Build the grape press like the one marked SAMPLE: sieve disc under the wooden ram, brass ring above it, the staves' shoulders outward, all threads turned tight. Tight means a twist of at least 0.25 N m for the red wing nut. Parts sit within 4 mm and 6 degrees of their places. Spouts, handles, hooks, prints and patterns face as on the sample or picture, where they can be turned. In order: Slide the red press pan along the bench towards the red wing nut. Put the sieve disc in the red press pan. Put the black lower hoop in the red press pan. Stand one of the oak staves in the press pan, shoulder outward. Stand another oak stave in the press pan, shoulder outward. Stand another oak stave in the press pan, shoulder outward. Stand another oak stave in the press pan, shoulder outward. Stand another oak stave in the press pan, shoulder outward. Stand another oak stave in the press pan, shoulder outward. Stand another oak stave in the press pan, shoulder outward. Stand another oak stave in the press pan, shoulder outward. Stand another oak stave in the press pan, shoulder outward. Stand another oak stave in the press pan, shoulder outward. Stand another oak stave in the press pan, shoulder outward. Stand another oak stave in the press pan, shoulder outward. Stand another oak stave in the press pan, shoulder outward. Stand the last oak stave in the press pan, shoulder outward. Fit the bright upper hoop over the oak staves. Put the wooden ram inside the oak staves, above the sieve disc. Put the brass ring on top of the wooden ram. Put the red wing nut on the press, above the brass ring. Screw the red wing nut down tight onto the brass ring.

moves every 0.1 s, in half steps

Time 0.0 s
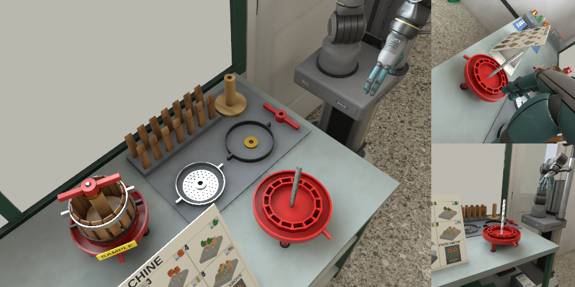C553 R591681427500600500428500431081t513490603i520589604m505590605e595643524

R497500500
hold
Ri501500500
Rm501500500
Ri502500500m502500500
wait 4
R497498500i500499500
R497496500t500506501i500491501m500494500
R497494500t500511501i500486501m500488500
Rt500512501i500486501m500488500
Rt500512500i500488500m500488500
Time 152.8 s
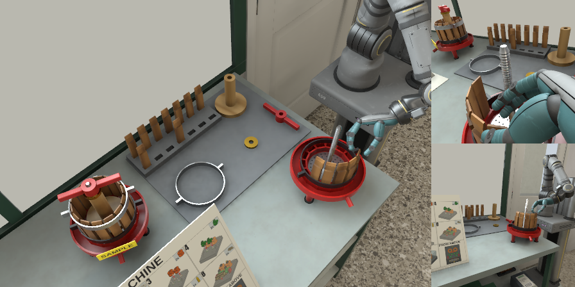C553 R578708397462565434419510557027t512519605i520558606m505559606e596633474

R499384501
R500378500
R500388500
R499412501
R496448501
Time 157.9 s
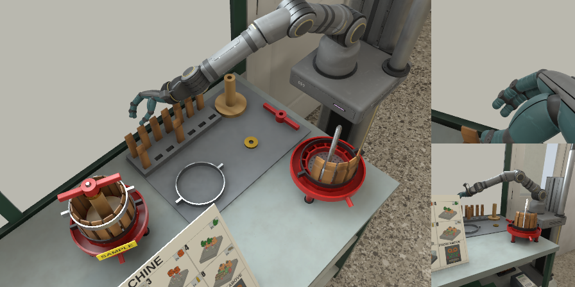C553 R429719436446567449431500573027t512519605i520559605m505560606e541663472

R503538500
R501522501
hold
hold
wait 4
R503498500
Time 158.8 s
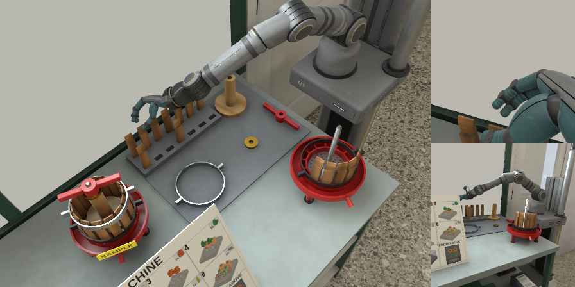C553 R429723436446567449431500573027t512519605i520559605m505560606e541665470

hold
hold
hold
hold
R499514501t500506500i500495500m500494500
R499528501
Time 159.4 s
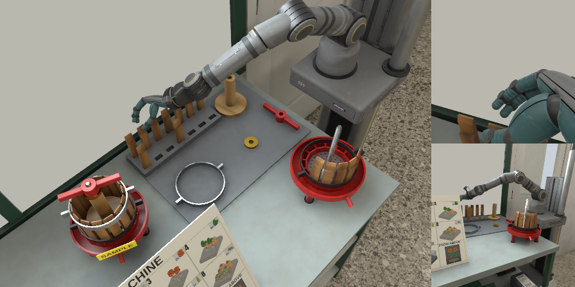C553 R429724436446567449431500573022t512522605i521556605m505557606e542665470

R497540503i500495500m500494500
R497538503t500505500i499495500m500494499
R499528501t500505500i500495500m500494500
Rt500505500i500495500m500494500
Rt500505500i500495500m500495500
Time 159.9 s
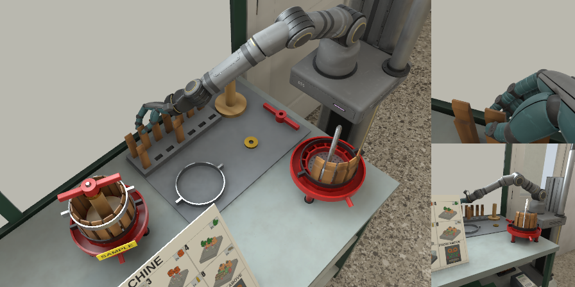C553 R429730437446567449431500573006t513529605i520549605m505548606e541669468

Rt500505500i500495500m500494500
Rt500505500i500494500m500497500
Rt500503499i500497500m500498499
Rt501507497i499498498m500497497
Rt501512496i498497498m500495497
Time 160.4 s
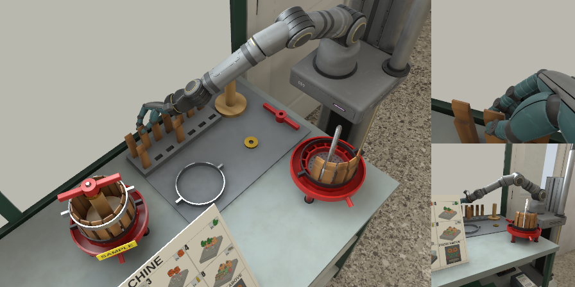C553 R429730437446567449431500573002t513531605i520546606m505546605e541669468

Rt501513495i498496498m499494497
R500496500m499494497
R501478501i499494498
R503456500
R503430500
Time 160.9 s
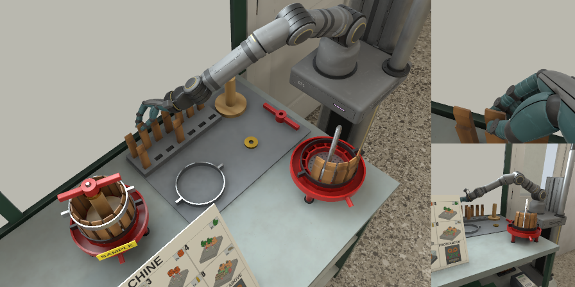C553 R429726437446567449432500573001t512532604i520546605m505546605e541667469

R507412499
R528398501500498500500
R557390502500492500500e556414530
R588384502500488500500e582398538
R606382504500484500500e595396551
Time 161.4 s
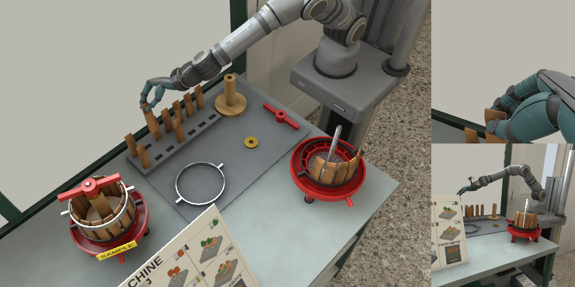C553 R439703437448567447428500570001t512532604i520546605m505546605e549652475

R617382505501482499500e601404567
R622384503501482499500
R623384502500482497500
R622384503499482499500
R620382502499480499500
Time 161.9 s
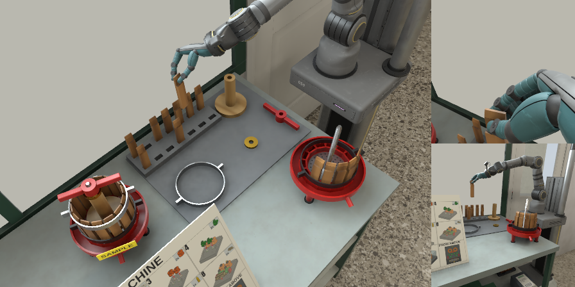C553 R466678438455566440420500560001t512532604i520546605m505546605e571634492

R620384502500480500500
R620384502501482499500
R623386502501482499500
R629394497500480497500
R636410490500478497500
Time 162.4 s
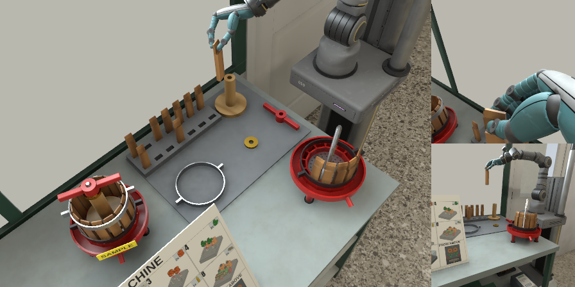C553 R493654438464567435412500548001t512532604i520546605m505546605e590631509

R646438480500478497500
R652470469501478499500
R651510459500478500500
R646544450500478500500
R636572446500478500500
